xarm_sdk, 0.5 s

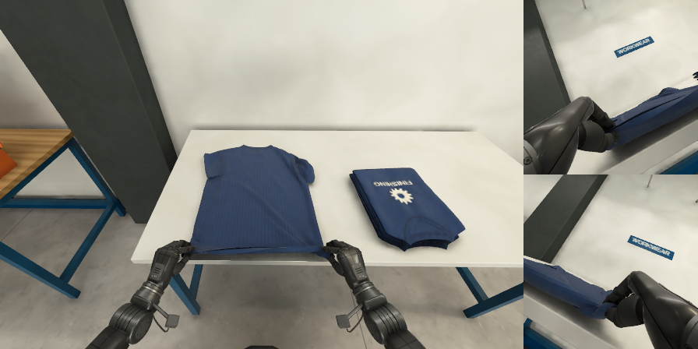R 407 -204 47, 74 36 -58, 60 6 80, 0, tips 16 39 125, 21 50 126, 5 48 125, -12 47 122, -28 49 109. L 407 224 47, 74 -36 -58, -60 6 -80, 0, tips 15 -38 125, 20 -51 126, 4 -48 125, -13 -47 121, -28 -48 110. Base. Head 0 43. Camera 72 0 686, 73 0 -68, 0 -100 0
right.set_servo_cartesian([406.6, -204.2, 47.0, 125.8, -9.6, 109.0])
right.set_gripper_position(0)
right.move_thumb(15.8, 38.8, 124.8)
right.move_index(21.3, 50.4, 125.7)
right.move_middle(4.8, 48.1, 124.8)
right.move_ring(-12.3, 46.5, 121.9)
right.move_little(-28.0, 49.0, 109.4)
left.set_servo_cartesian([407.4, 223.6, 46.7, -125.7, -9.8, -108.8])
left.set_gripper_position(0)
left.move_thumb(15.5, -37.9, 125.3)
left.move_index(20.2, -50.9, 125.8)
left.move_middle(4.3, -48.3, 125.4)
left.move_ring(-12.6, -47.0, 121.1)
left.move_little(-27.9, -48.5, 109.5)
base.move(0.0, 0.0, 0.0)
head.move(-0.1, 43.1)

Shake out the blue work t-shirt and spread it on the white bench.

right.set_servo_cartesian([381.1, -205.7, 22.4, 120.1, -6.5, 106.7])
right.move_thumb(18.9, 70.4, 109.5)
right.move_index(19.1, 31.1, 116.8)
right.move_middle(5.0, 40.7, 120.7)
right.move_ring(-12.3, 47.3, 121.9)
right.move_little(-27.6, 49.4, 109.4)
left.set_servo_cartesian([381.8, 225.5, 19.6, -119.6, -5.6, -105.7])
left.move_thumb(18.8, -71.1, 109.1)
left.move_index(19.3, -31.3, 116.9)
left.move_middle(5.1, -40.1, 120.7)
base.move(-0.1, -0.1, 0.0)
